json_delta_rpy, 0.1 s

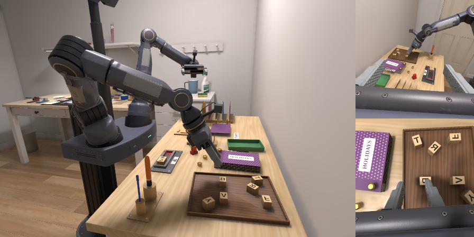R 605 -239 866, 49 14 -86, 27 -96 -1, 38. L 387 227 1102, 37 -92 -16, -93 -38 4, 110. Base. Camera 719 -820 1172, -37 88 -28, 93 38 -4

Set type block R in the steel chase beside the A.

{"right": {"position": {"x": 15.5, "y": -3.5, "z": 0.1}, "rotation": {"roll": 0.0, "pitch": 0.1, "yaw": 6.5}}, "left": {"position": {"x": 0.0, "y": -0.3, "z": 0.1}}}
